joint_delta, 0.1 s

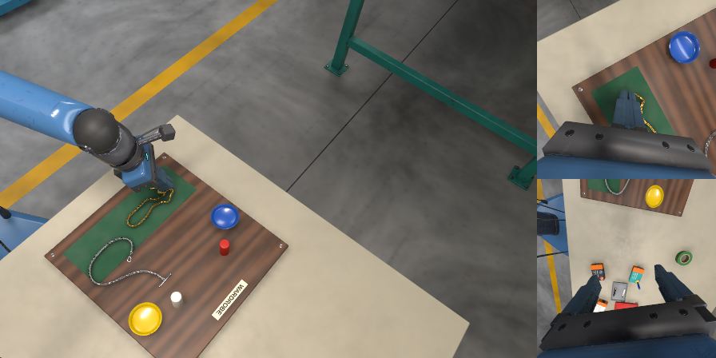R joints -27 28 85 2 -110 93, 539 22 246, 2 5 -100, 91 40 3, 94. L joints 26 -6 86 -14 -59 -146, 410 427 27, 24 34 -91, 82 -58 0, 1. Torso joints 831. Base. Camera 839 164 859, -29 44 -85, 74 66 10

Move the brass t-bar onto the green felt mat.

L504505486500510498499 B500500500
